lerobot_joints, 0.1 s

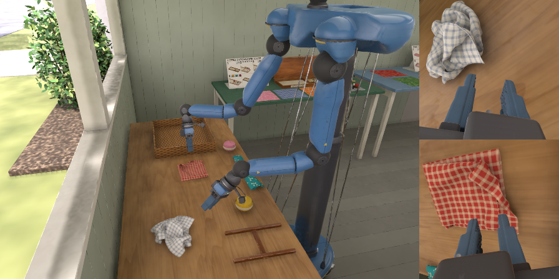R joints 22 20 70 21 -98 -21, 522 -305 96, 0 38 -93, 2 -92 -38, 24. L joints -6 -9 97 -5 -47 -43, 524 185 91, 66 0 -75, -58 -64 -51, 34. Torso joints 803. Base. Camera 700 1114 929, -18 -86 -48, -98 21 -2
{"right_j1.pos": 21.5, "right_j2.pos": 19.9, "right_j3.pos": 70.4, "right_j4.pos": 20.9, "right_j5.pos": -98.4, "right_j6.pos": -21.3, "right_grip.pos": 25, "left_j1.pos": -5.9, "left_j2.pos": -8.8, "left_j3.pos": 97.5, "left_j4.pos": -5.2, "left_j5.pos": -47.4, "left_j6.pos": -42.5, "left_grip.pos": 36, "t1.pos": 803.0, "forward.pos": 0.0, "left.pos": 0.0, "turn_left.pos": 0.0}

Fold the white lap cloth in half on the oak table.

{"right_j1.pos": 21.5, "right_j2.pos": 19.9, "right_j3.pos": 70.4, "right_j4.pos": 20.9, "right_j5.pos": -98.4, "right_j6.pos": -21.3, "right_grip.pos": 25, "left_j1.pos": -5.5, "left_j2.pos": -7.8, "left_j3.pos": 94.2, "left_j4.pos": -5.6, "left_j5.pos": -43.0, "left_j6.pos": -35.7, "left_grip.pos": 36, "t1.pos": 803.0, "forward.pos": -0.1, "left.pos": -0.2, "turn_left.pos": 0.0}
